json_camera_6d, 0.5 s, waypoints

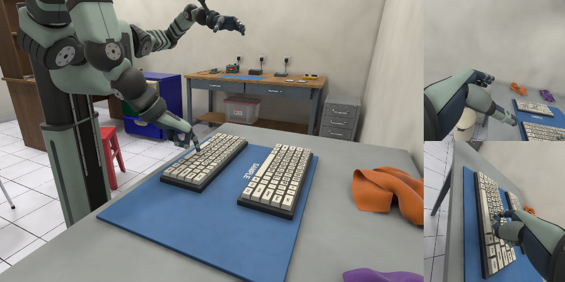R -81 31 624, 0 93 37, 95 -12 29, 0, tips 27 66 79, 24 92 102, 5 34 54, -8 32 49. L 62 -408 927, 1 73 -68, -100 7 6, 81, tips 13 10 103, 18 -89 104, 3 -89 105, -11 -90 102. Base. Camera 311, 0 -93 -37
{"right": {"position": [-0.081, 0.031, 0.624], "rotation": [-0.309, -0.348, 0.885, 0.951, -0.116, 0.287], "gripper": 0.000, "thumb": [0.027, 0.066, 0.079], "index": [0.024, 0.092, 0.102], "middle": [0.005, 0.034, 0.054], "ring": [-0.008, 0.032, 0.049]}, "left": {"position": [0.062, -0.408, 0.927], "rotation": [-0.096, -0.679, -0.728, -0.995, 0.073, 0.063], "gripper": 0.081, "thumb": [0.013, 0.010, 0.103], "index": [0.018, -0.089, 0.104], "middle": [0.003, -0.089, 0.105], "ring": [-0.011, -0.090, 0.102]}, "base": [0.000, 0.000, 0.000]}

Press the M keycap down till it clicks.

{"right": {"position": [-0.084, 0.044, 0.629], "rotation": [-0.313, -0.348, 0.884, 0.950, -0.119, 0.289], "gripper": 0.000, "thumb": [0.027, 0.066, 0.079], "index": [0.024, 0.093, 0.102], "middle": [0.005, 0.034, 0.054], "ring": [-0.008, 0.032, 0.049]}, "left": {"position": [0.062, -0.408, 0.927], "rotation": [-0.098, -0.679, -0.728, -0.995, 0.075, 0.064], "gripper": 0.081, "thumb": [0.013, 0.010, 0.103], "index": [0.018, -0.089, 0.104], "middle": [0.003, -0.089, 0.105], "ring": [-0.011, -0.090, 0.102]}, "base": [0.000, 0.000, 0.000]}
